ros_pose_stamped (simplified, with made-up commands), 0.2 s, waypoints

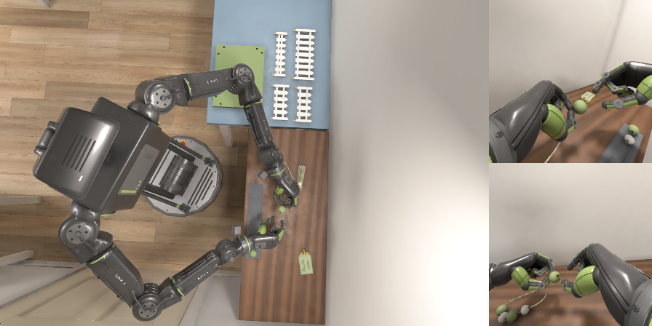R 571 51 164, 12 76 -64, 95 9 29, 12, tips 15 28 124, 16 66 126, 6 43 74, -10 41 66, -21 39 60. L 578 113 120, 25 -73 -63, -96 -9 -28, 0, tips 18 -38 106, 19 -51 108, 7 -45 63, -10 -43 56, -22 -42 51. Base. Camera 415 82 1263, -5 10 -99, 89 46 0
right_pose: {position: {x: 0.5712, y: 0.0508, z: 0.1638}, orientation: {x: -0.563, y: -0.709, z: -0.369, w: 0.211}}
right_gripper: {position: 0.0116}
right_thumb: {thumb_x: 0.0150, thumb_y: 0.0284, thumb_z: 0.1244}
right_index: {index_x: 0.0155, index_y: 0.0665, index_z: 0.1258}
right_middle: {middle_x: 0.0061, middle_y: 0.0434, middle_z: 0.0740}
right_ring: {ring_x: -0.0097, ring_y: 0.0405, ring_z: 0.0657}
right_little: {little_x: -0.0213, little_y: 0.0393, little_z: 0.0595}
left_pose: {position: {x: 0.5781, y: 0.1130, z: 0.1204}, orientation: {x: 0.628, y: -0.649, z: 0.388, w: 0.182}}
left_gripper: {position: 0.0000}
left_thumb: {thumb_x: 0.0179, thumb_y: -0.0382, thumb_z: 0.1065}
left_index: {index_x: 0.0191, index_y: -0.0514, index_z: 0.1084}
left_middle: {middle_x: 0.0065, middle_y: -0.0451, middle_z: 0.0626}
left_ring: {ring_x: -0.0101, ring_y: -0.0430, ring_z: 0.0560}
left_little: {little_x: -0.0219, little_y: -0.0417, little_z: 0.0509}
base: {forward: 0.0000, left: 0.0000, turn_left: 0.000}

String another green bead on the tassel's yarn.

right_pose: {position: {x: 0.5747, y: 0.0522, z: 0.1477}, orientation: {x: -0.549, y: -0.713, z: -0.369, w: 0.231}}
right_gripper: {position: 0.0075}
right_thumb: {thumb_x: 0.0150, thumb_y: 0.0320, thumb_z: 0.1239}
right_index: {index_x: 0.0155, index_y: 0.0614, index_z: 0.1243}
right_middle: {middle_x: 0.0060, middle_y: 0.0435, middle_z: 0.0732}
right_ring: {ring_x: -0.0097, ring_y: 0.0407, ring_z: 0.0656}
right_little: {little_x: -0.0211, little_y: 0.0392, little_z: 0.0596}
left_pose: {position: {x: 0.5795, y: 0.1031, z: 0.1065}, orientation: {x: 0.628, y: -0.649, z: 0.389, w: 0.182}}
left_thumb: {thumb_x: 0.0181, thumb_y: -0.0462, thumb_z: 0.1033}
left_index: {index_x: 0.0218, index_y: -0.0410, index_z: 0.0999}
left_middle: {middle_x: 0.0065, middle_y: -0.0443, middle_z: 0.0633}
left_ring: {ring_x: -0.0100, ring_y: -0.0426, ring_z: 0.0559}
left_little: {little_x: -0.0213, little_y: -0.0411, little_z: 0.0512}
